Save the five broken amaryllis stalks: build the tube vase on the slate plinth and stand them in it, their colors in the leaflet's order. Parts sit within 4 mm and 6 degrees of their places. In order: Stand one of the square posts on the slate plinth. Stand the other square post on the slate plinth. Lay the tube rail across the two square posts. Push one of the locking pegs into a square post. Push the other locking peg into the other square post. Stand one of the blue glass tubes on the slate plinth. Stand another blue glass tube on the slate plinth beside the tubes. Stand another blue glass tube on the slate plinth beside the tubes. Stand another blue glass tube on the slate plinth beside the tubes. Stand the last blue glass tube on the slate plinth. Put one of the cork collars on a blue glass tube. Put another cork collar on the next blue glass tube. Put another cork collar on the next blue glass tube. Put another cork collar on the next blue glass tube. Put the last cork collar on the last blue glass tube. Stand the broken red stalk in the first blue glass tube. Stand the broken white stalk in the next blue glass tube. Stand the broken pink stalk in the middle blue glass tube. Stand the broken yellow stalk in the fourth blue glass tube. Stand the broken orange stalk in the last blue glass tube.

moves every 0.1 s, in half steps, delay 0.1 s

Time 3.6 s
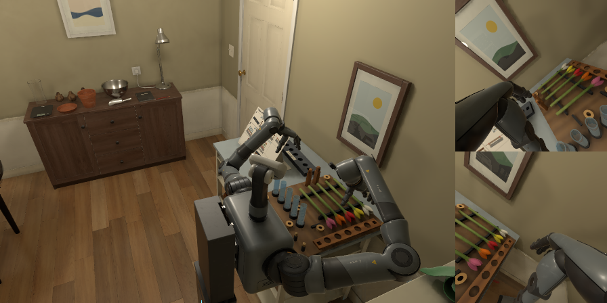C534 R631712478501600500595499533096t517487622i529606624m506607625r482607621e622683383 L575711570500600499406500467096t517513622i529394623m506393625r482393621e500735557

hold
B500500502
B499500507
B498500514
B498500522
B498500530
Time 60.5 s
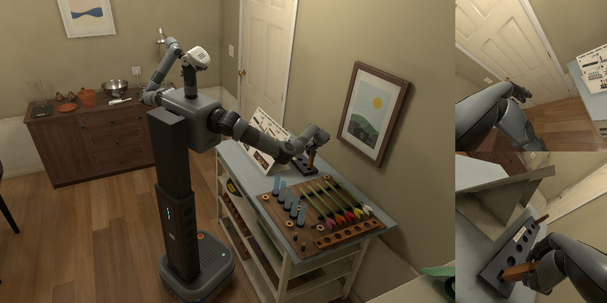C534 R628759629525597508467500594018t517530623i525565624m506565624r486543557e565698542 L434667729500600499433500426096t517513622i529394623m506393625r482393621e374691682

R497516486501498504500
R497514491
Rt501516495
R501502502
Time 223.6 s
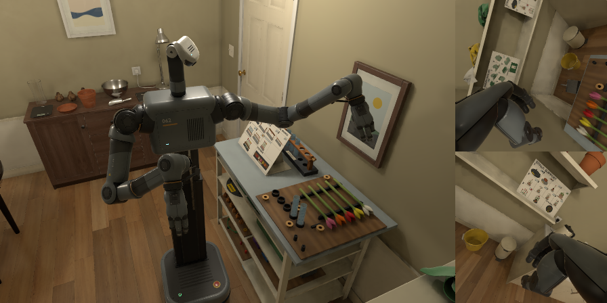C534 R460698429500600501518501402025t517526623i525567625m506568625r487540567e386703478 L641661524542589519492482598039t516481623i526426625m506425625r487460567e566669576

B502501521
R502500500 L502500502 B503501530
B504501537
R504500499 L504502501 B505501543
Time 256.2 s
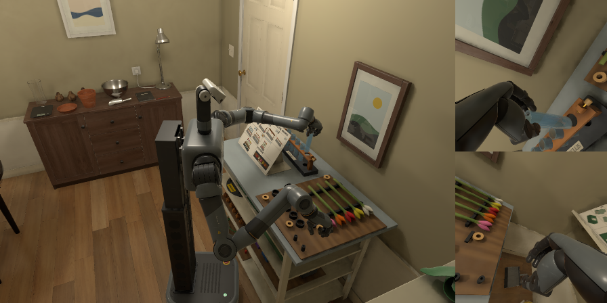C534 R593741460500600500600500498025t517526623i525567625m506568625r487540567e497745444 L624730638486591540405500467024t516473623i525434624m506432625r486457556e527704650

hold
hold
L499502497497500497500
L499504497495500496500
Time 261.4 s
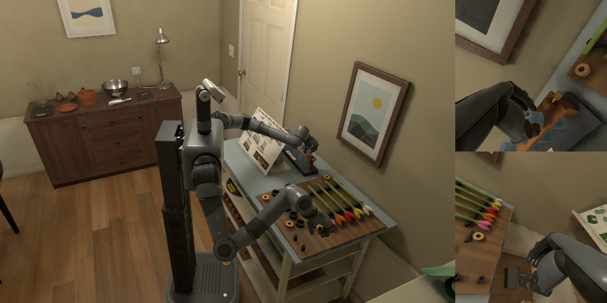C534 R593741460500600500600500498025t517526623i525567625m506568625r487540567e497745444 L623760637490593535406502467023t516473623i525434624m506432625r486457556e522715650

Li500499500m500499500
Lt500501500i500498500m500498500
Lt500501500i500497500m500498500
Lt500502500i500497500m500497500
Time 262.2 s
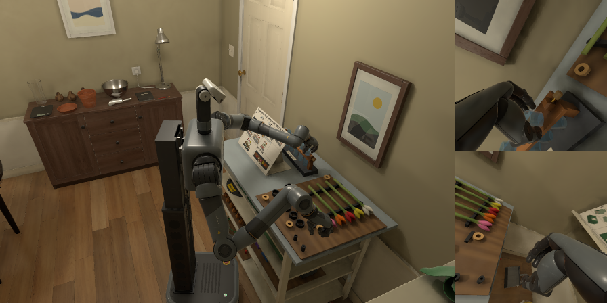C534 R593741460500600500600500498025t517526623i525567625m506568625r487540567e497745444 L623760637490593535406502467038t516480623i526427625m506425625r487458560e522715650

hold
Lr500501504
L500490500
L498472499
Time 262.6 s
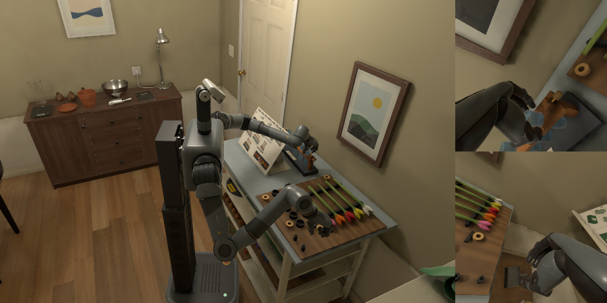C534 R593741460500600500600500498025t517526623i525567625m506568625r487540567e497745444 L623760637490593534406502467039t517481623i526425625m506425625r487459565e522715650

L498460499r500500501
L500460500
L500472500
L500486500
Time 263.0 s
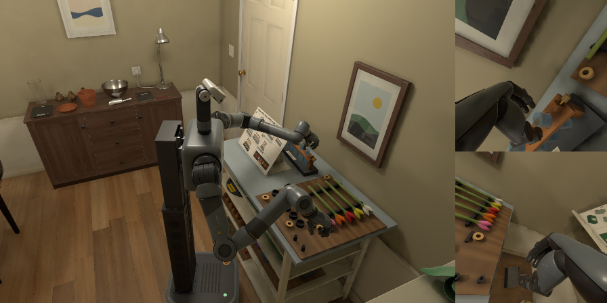C534 R593740460500600500600500498025t517526623i525567625m506568625r487540567e497745444 L623752637490593534406502467039t517481623i526425625m506425625r487459567e522713650

hold
hold
hold
L518500485494502498500t500505500i500495500m500495499
L537500469486506497500
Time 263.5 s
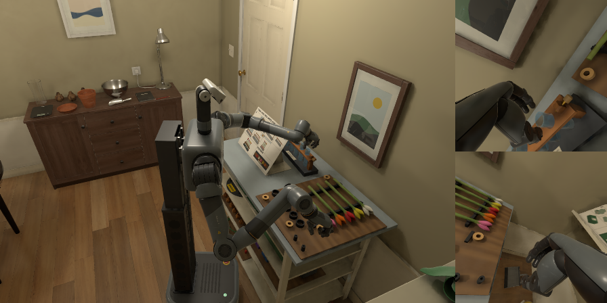C534 R593741460500600500600500498025t517526623i525567625m506568625r487540567e497745444 L623751637490593535406502467039t517481623i526425625m506425625r487459567e522713651

L556500452480510497500m500496500
L569498440476514496500
L571498428472516494500
L568498423472516494500
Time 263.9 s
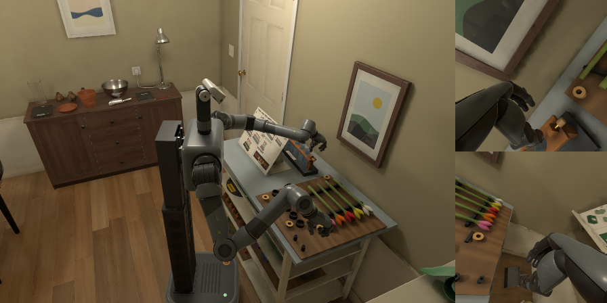C534 R593741460500600500600500498025t517526623i525567625m506568625r487540567e497745444 L634751627493597522404499474049t517485623i526421625m506420625r487459567e530714644

L562506423473516492500e540498455
L554522428477514494500
L535558451485508495500
L517590476492504497500
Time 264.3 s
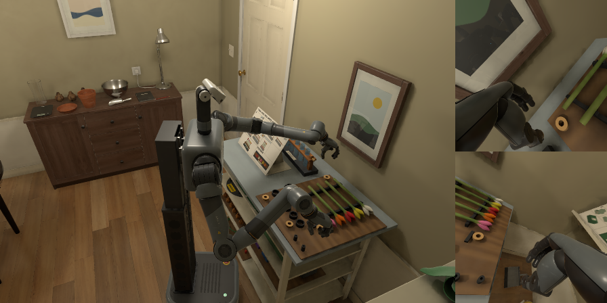C534 R593741460500600500600500498025t517526623i525567625m506568625r487540567e497745444 L648754610498600503401499485049t517485623i527421625m506420625r487459567e539714633

L504602495
L500590500499500497500
L497570501
L497548501
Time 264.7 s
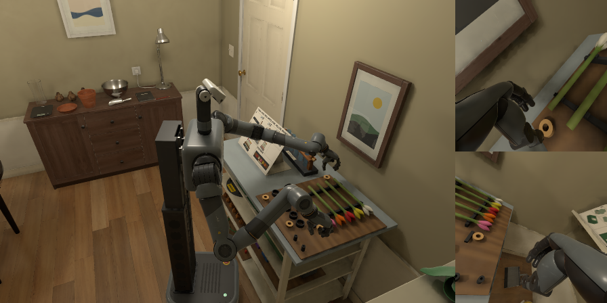C534 R593741460500600500600500498025t517526623i525567625m506568625r487540567e498745444 L651773607499600500401499487049t517485623i527421625m506420625r487459567e539720627

L500524500
hold
hold
hold
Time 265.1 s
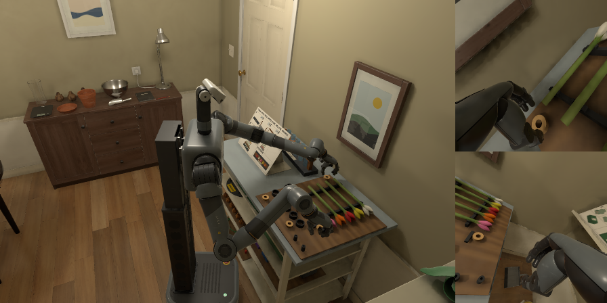C534 R593741460500600500600500498025t517526623i525567625m506568625r487540567e498745444 L650779607500600500401500486049t517485623i527421625m506420625r487459567e539723625

hold
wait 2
L497518501499500502500
L497536501499498504500
L498540499
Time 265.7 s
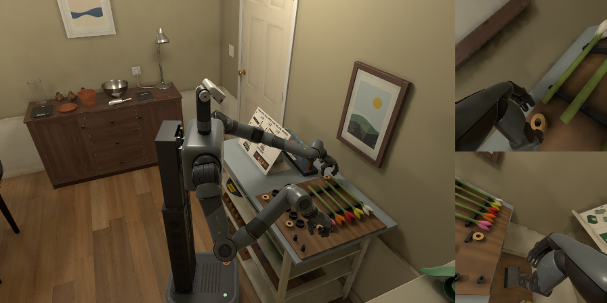C534 R593741460500600500600500498025t517526623i525567625m506568625r487540567e498745444 L650782608499600500401499486049t517485623i527421625m506420625r487459567e539723625

L500532500
L500518500
L500506500
hold
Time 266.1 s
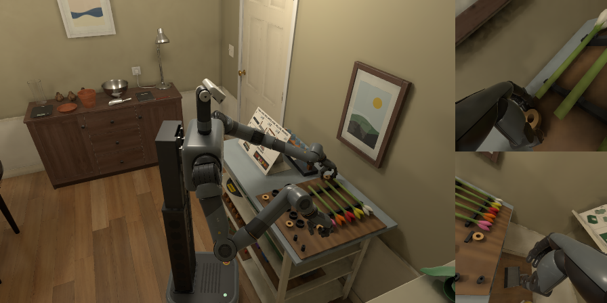C534 R593741460500600500600500498025t517526623i525567625m506568625r487540567e498745444 L650788607498600499401498486049t517485623i527421625m506420625r487459567e539725622

hold
Lt500496500i500503500m500503500
Lt500491500i499508500m500509500
Lt500488500i499512500m500512500
Lt500499500i500502500m500502500
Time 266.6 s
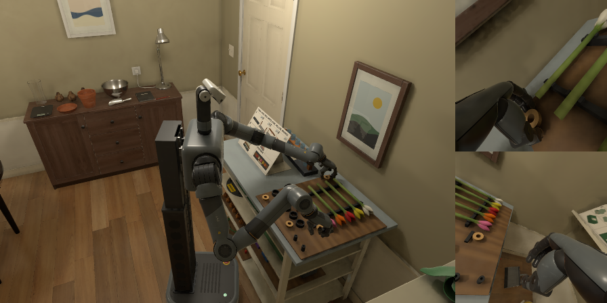C534 R593741460500600500600500498025t517526623i525567625m506568625r487540567e498745444 L650788607498600499401498486038t517480623i526426625m506426625r487459567e539725622

Lt500496499i500501499m500501499r500500499
Lt501490498i500502499m500503498r500500497
Lt501484497i499507499m500508498
Lm500508498r500500497
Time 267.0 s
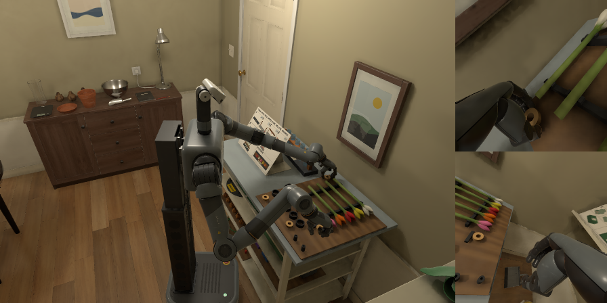C534 R593741460500600500600500498025t517526623i525567625m506568625r487540567e498745444 L650788607498600499401498486032t517476623i526429624m506428624r487459565e539725622

Lt500489498r500500497
Lt500492498i500504499m500506498
Lr500500497
L500496500r500500497
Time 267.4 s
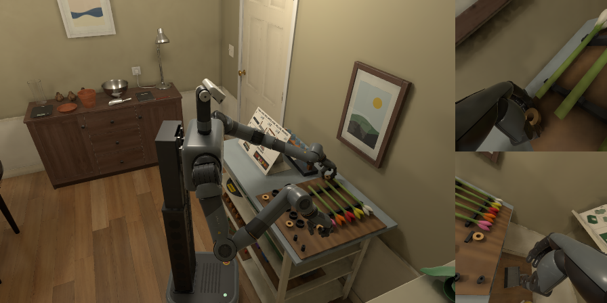C534 R593741460500600500600500498025t517526623i525567625m506568625r487540567e498745444 L650788608498600499401498486031t517476623i526430624m506428624r487459562e539725622

L500476500
L498448499r500499497
L498420499e501474532
L498400499
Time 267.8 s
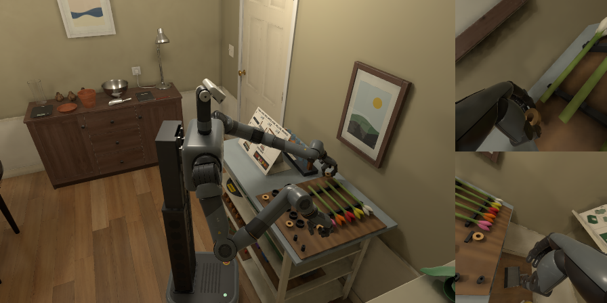C534 R593741460500600500600500498025t517526623i525567625m506568625r487540567e498745444 L650780607499600499401498486031t517476623i526430624m506428624r487459558e539723624

L500390500t501489498i500504500m500506499r500499499
L499388504499502502500t501487497i500505499m500507498
L489392519499504502500t502486497i500506499m500508498
L480402537499508502500
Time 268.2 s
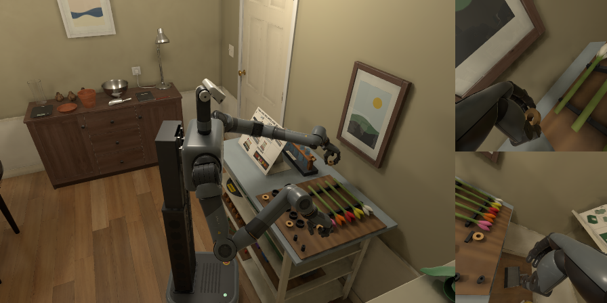C534 R593741460500600500600500498025t517526623i525567625m506568625r487540567e498745444 L650757608499600499401498486031t517476623i526430624m506428624r486458557e539716630

L466428564500512500500t502486497i500507499m500509498
L454454585500516500500
L449480599500518500500e443482569
L449494601500520500500
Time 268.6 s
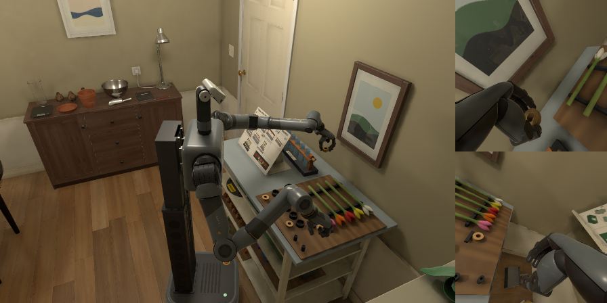C534 R593741460500600500600500498025t517526623i525567625m506568625r487540567e498745444 L642743623499600499400499496030t517476623i526430625m506429625r486458557e533711642

L447500600499520502500
L447500600499518502500
L449500600500518500500
L449500600500520500500
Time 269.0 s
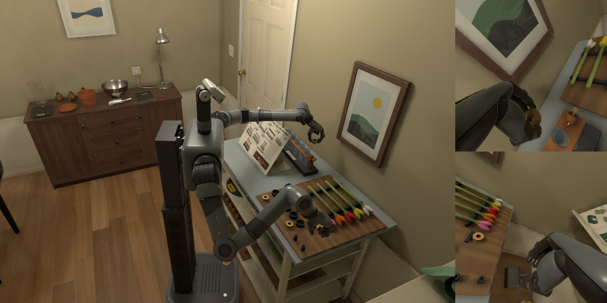C534 R593741460500600500600500498025t517526623i525567625m506568625r487540567e497745444 L630743645499600500401499510030t517476623i526430625m506429625r486458557e520708654

L449500600500520500500
L447500600500518500500
L447500600500518500500
L449500600500518500500
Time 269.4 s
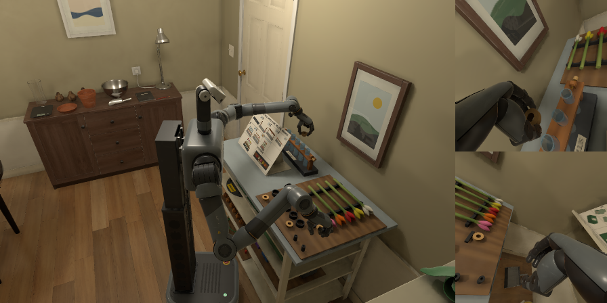C534 R593741460500600500600500498025t517526623i525567625m506568625r487540567e497745444 L619743666500600500403500525030t517476623i526430625m506429625r486458557e509704661

L449500600500518500500
L449500599502518501500t500485497
L451506593502518501500
L459514579500516500500
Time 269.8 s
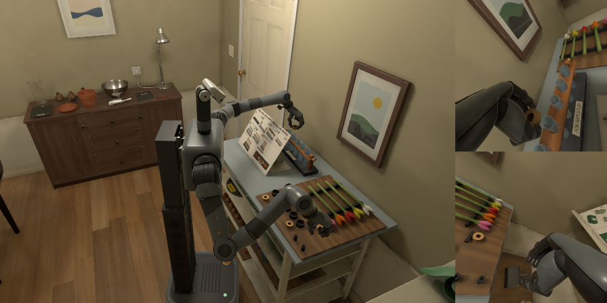C534 R593740460500600500600500498025t517526623i525567625m506568625r487540567e497745444 L608743688500600500407500538030t517476623i526430625m506429625r486458557e506701663

L475526551499510502500
L490532522501504503500
L498524506t501488498i500505499m500507498
Lt501490498i500504499m500506498
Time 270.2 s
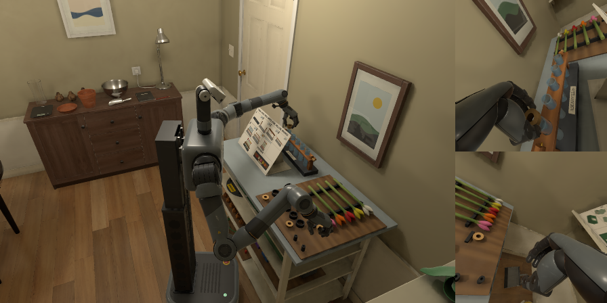C534 R593741460500600500600500498025t517526623i525567625m506568625r487540567e497745444 L603749697500600499410500544030t516476623i526430625m506429625r486458557e509702661

hold
hold
hold
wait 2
L498510499497500501500
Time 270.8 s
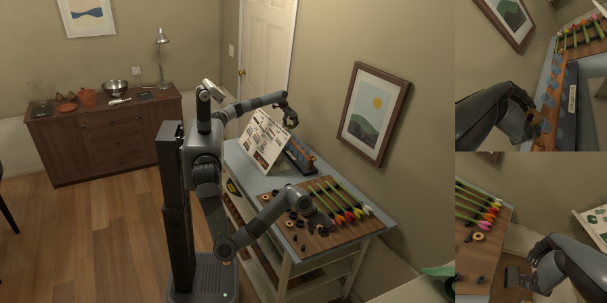C534 R593741460500600500600500498025t517526623i525567625m506568625r487540567e497745444 L603749697500600500410500544031t516476624i526430624m506429625r486458557e509702661

L496518501496500505500
L498516499
L502510501
L502508501
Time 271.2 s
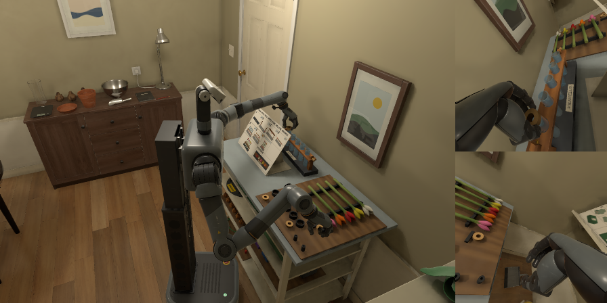C534 R593740460500600500600500498025t517526623i525567625m506568625r487540567e497745444 L602752697497600498410499544031t516476624i526430624m506429625r486458557e511703660

L502506501
L503506499
L501508498
L498508499t502489498
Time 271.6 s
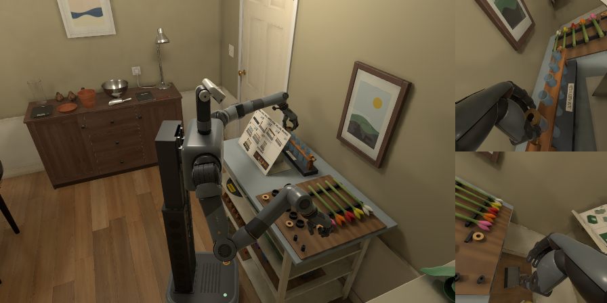C534 R593740460500600500600500498025t517526623i525567625m506568625r487540567e497745444 L603753697498600498410499544031t516476623i526430624m506429625r486458557e512703660

Lt502487497i500505499m500507498
Lt503485497i500506499
Lm500508498
hold
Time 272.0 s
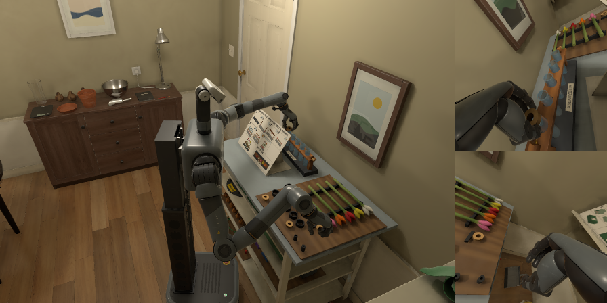C534 R593741460500600500600500498025t517526623i525567625m506568625r487540567e497745444 L603753697498600498410499544030t517476623i526430624m506429625r486458557e512703660

hold
L500508500
hold
L501508498
L504508495
hold
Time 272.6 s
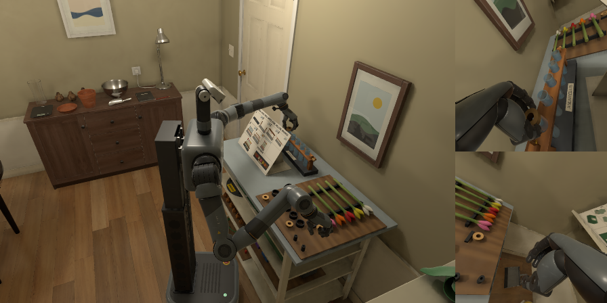C534 R593741460500600500600500498025t517526623i525567625m506568625r487540567e497745444 L603753697498600498410499544030t517476623i526430625m506429625r486458557e512703660

L504508501
L502508505
L502508505t500486496
L501508504
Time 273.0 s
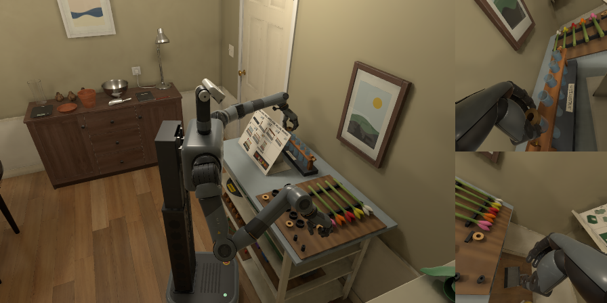C534 R593740460500600500600500498025t517526623i525567625m506568625r487540567e497745444 L603753697498600498410499544030t518476623i526430625m506429625r486458557e513703659

L499508504
L497508503
L495506502
L494506500
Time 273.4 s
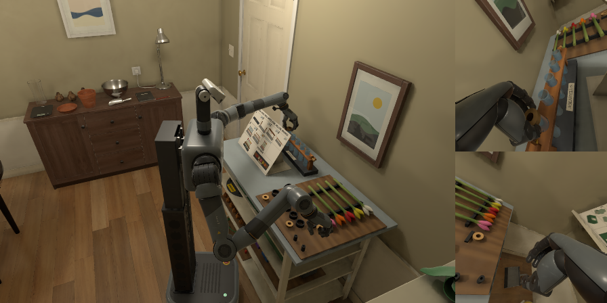C534 R593741460500600500600500498025t517526623i525567625m506568625r487540567e497745444 L603753697498600498410499544030t517476623i526430625m506429625r486458557e513703659

hold
L497506497
L498506495
L499506496
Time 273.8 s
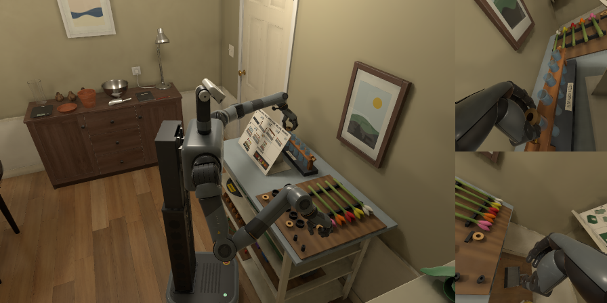C534 R593740460500600500600500498025t517526623i525567625m506568625r487540567e497745444 L602753697498600498410499544030t516475623i526430625m506428625r486458557e511703660

L503506497
L505506498
L504508499
L502508501
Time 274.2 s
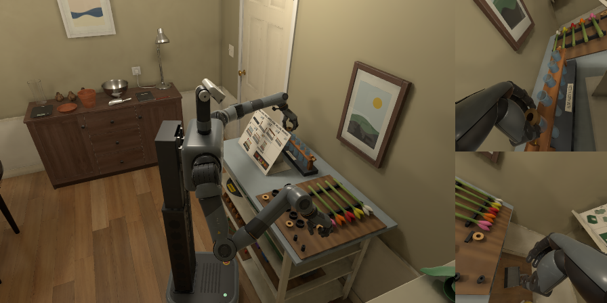C534 R593740460500600500600500498025t517526623i525567625m506568625r487540567e497745444 L603753696498600498410499544030t516476623i526430625m506429625r486458557e511704660

L499508504
Lt502486497i500507498
hold
hold
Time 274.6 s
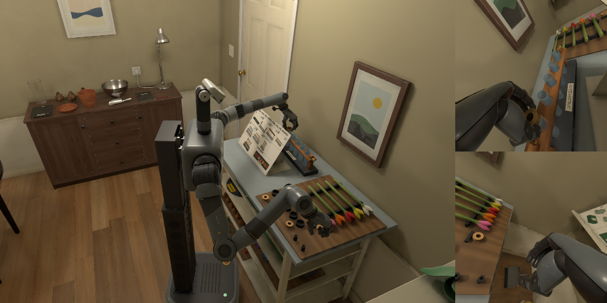C534 R593740460500600500600500498025t517526623i525567625m506568625r487540567e497745444 L603753697498600498410499543030t516476623i526430624m506429625r486458557e512703660

hold
L500506500
L501506496
L504506495
L505506498
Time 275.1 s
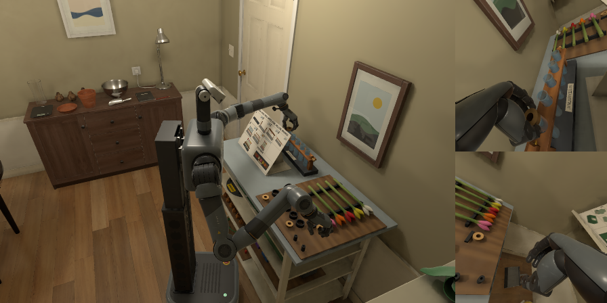C534 R593740460500600500600500498025t517526623i525567625m506568625r487540567e497745444 L603753696498600498410498544030t516476623i526430624m506429625r486458557e512704660

L506506502
L504500506t502491499i500504499m500506498
L500500506
L497498508
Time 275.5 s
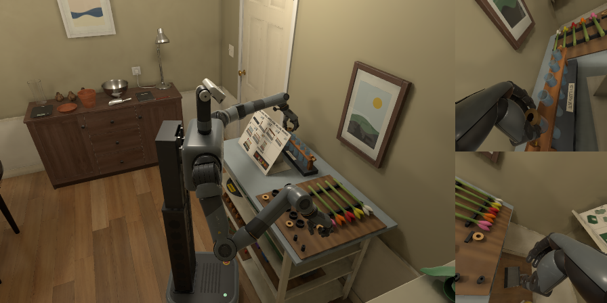C534 R593741460500600500600500498025t517526623i525567625m506568625r487540567e497745444 L604754697497600498410498544031t517476623i526430624m506429625r486458557e513704659

L495498507t501489498
L494500504
L491500501
L492500499
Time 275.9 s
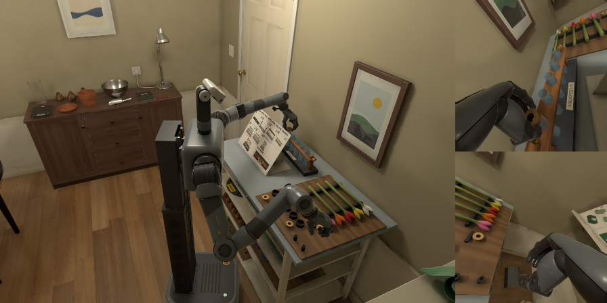C534 R593741460500600500600500498025t517526623i525567625m506568625r487540567e497745444 L603754698497600498410499544031t518476624i526430624m506429625r486458557e514703659

L493500495
L496500492
L499500491
L501500492
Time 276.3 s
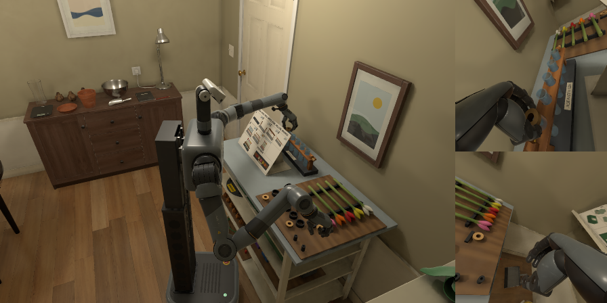C534 R593740460500600500600500498025t517526623i525567625m506568625r487540567e497745444 L602754697497600498410498544031t518476624i526430624m506429625r486458557e511704660

L505500493
L506500496t500490498
L507500498
L503500503
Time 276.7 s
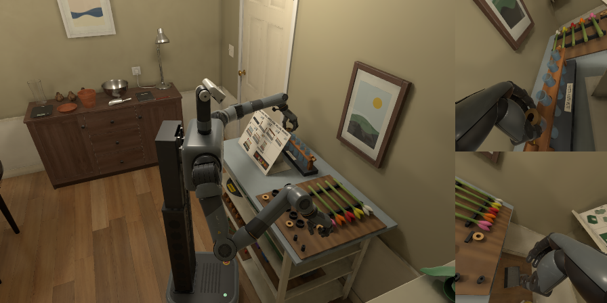C534 R593740460500600500600500498025t517526623i525567625m506568625r487540567e497745444 L603754696497600498410498544031t517476624i526430624m506429625r486458557e511704660

L500502506
L498502506
hold
hold
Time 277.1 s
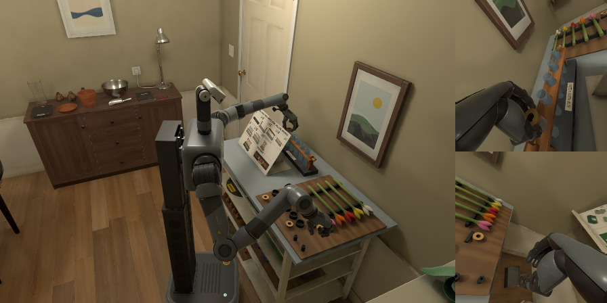C534 R593741460500600500600500498025t517526623i525567625m506568625r487540567e497745444 L603755697497600498410499544031t517476624i526430624m506429625r486458557e512704660

L500500500
L500502500
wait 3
L498500499t500495499i500502500m500503499
Lt499500500i500501500m500501500
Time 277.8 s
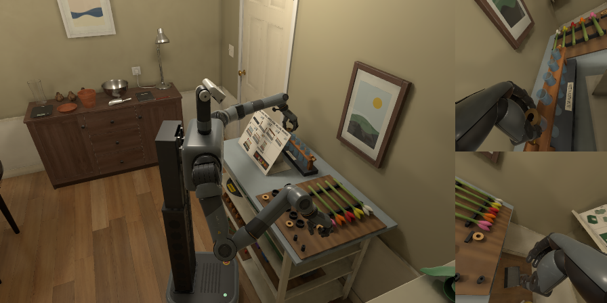C534 R593741460500600500600500498025t517526623i525567625m506568625r487540567e497745444 L603755697497600498410499544031t517476624i526430624m506429625r486458557e512704660

Lt500501500i500499500m500499500
Lt500501500i500498500m500498500
Lt500502500i500497500m500497500
Lt500503500i500497500m500497500
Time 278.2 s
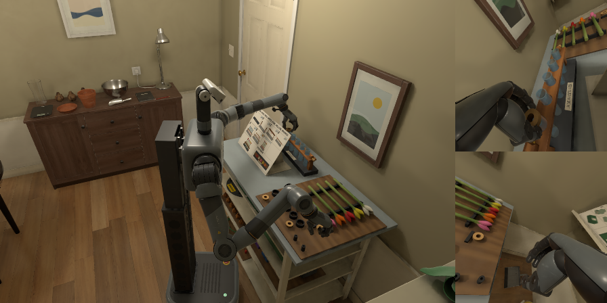C534 R593741460500600500600500498025t517526623i525567625m506568625r487540567e497745444 L603755697497600498410499544034t517478624i526429624m506427625r486458557e512704660

L500500500t500506500i500495500m500495500r500501504
Lm500497500r500502506
Lt500503500r500502507
Lr500501506
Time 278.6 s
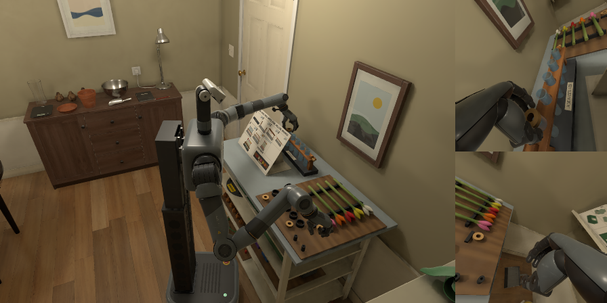C534 R593741460500600500600500498025t517526623i525567625m506568625r487540567e497745444 L603755697497600498410498544044t517483624i526424624m506423625r487459560e512704660

hold
hold
L500492500r500500501
L500478500r500500501e498486506
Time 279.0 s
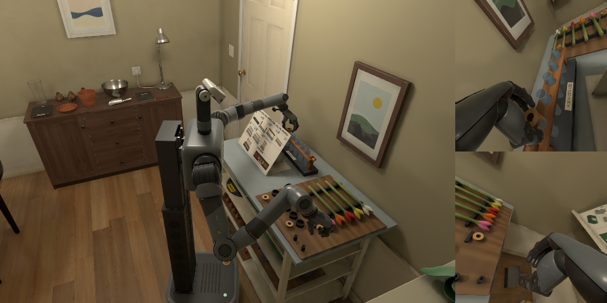C534 R593741460500600500600500498025t517526623i525567625m506568625r487540567e497745444 L603755697497600498410498544045t517484624i526423624m506423625r487460566e512704660

L500470500e495482507
L498470499
L498478499
hold
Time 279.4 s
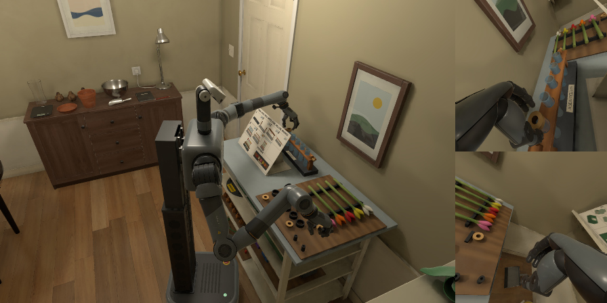C534 R593741460500600500600500498025t517526623i525567625m506568625r487540567e497745444 L603750697497600498410498544045t517484624i526423624m506423625r487460566e511701661

hold
hold
L502478494500502500500t500502500i500497501m500498500
L504456484500504500500
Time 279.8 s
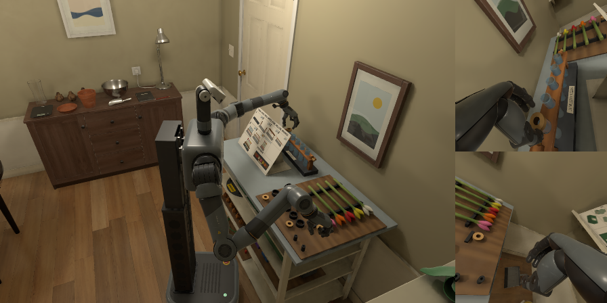C534 R593741460500600500600500498025t517526623i525567625m506568625r487540567e497745444 L603749697497600498410499544045t517484624i526423624m506423625r487460567e511701661

L508446454500512500500i500498500
L515454423500522500500
L520472403502528501500
L523488396503528499500
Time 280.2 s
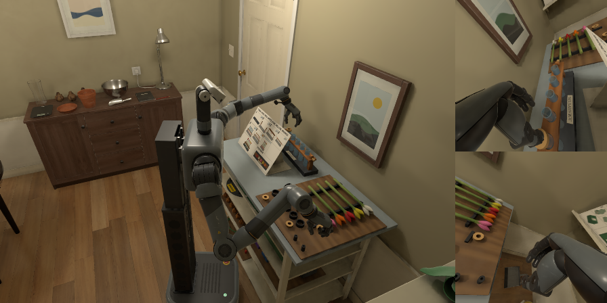C534 R593740460500600500600500498025t517526623i525567625m506568625r487540567e498745444 L605739688497600499414499552049t517486624i526421625m506421625r487460567e510699662

L518498392500530500500
L512500391500530500500e506510496
L506500389500530500500e506508496
L500500389498530499500e506510496
